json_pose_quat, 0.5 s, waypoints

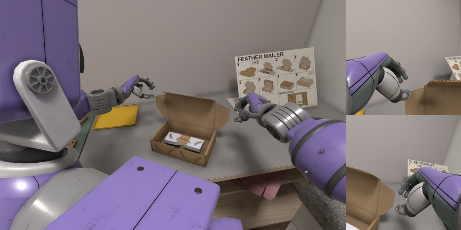R 581 -207 196, 34 48 -81, 91 6 42, 24, tips 15 27 125, 24 66 125, 6 67 125, -10 40 66. L 593 144 220, 65 -44 -62, -76 -35 -55, 24, tips 15 -27 124, 23 -67 125, 6 -66 125, -10 -40 66. Base. Camera 45 -249 558, 72 40 -57, 43 -90 -7
{"right": {"position": [0.581, -0.207, 0.196], "rotation": [0.025, -0.613, -0.726, -0.310], "gripper": 0.024, "thumb": [0.015, 0.027, 0.125], "index": [0.024, 0.066, 0.125], "middle": [0.006, 0.067, 0.125], "ring": [-0.010, 0.040, 0.066]}, "left": {"position": [0.593, 0.144, 0.220], "rotation": [0.039, -0.695, 0.569, -0.437], "gripper": 0.024, "thumb": [0.015, -0.027, 0.124], "index": [0.023, -0.067, 0.125], "middle": [0.006, -0.066, 0.125], "ring": [-0.010, -0.040, 0.066]}, "base": [0.000, 0.000, 0.000]}

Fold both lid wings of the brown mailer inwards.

{"right": {"position": [0.620, -0.198, 0.203], "rotation": [0.078, -0.694, -0.568, -0.436], "middle": [0.006, 0.066, 0.125]}, "left": {"position": [0.615, 0.165, 0.203], "rotation": [-0.070, -0.707, 0.549, -0.441], "gripper": 0.025, "index": [0.024, -0.067, 0.125]}}
